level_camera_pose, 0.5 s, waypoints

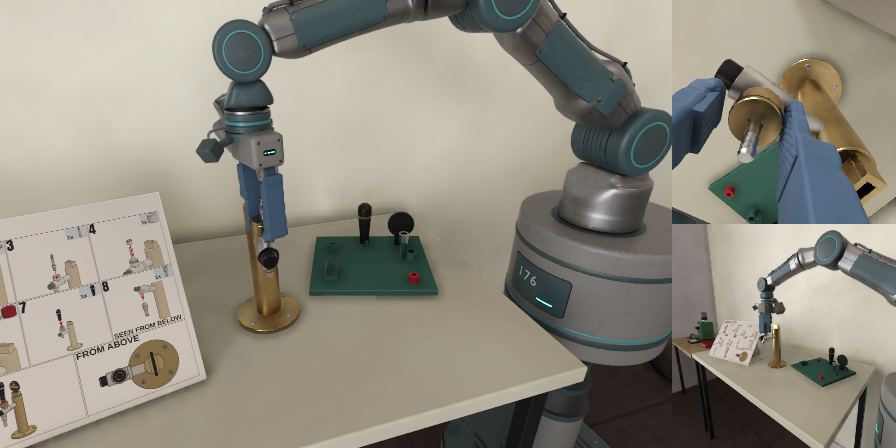R -126 270 572, 0 100 -1, -58 1 82, 45. Base. Camera 497, -1 43 90, 100 2 0
R469567393500600499442501582045 B500500500

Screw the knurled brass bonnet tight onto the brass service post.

R466567390500600499403500525045
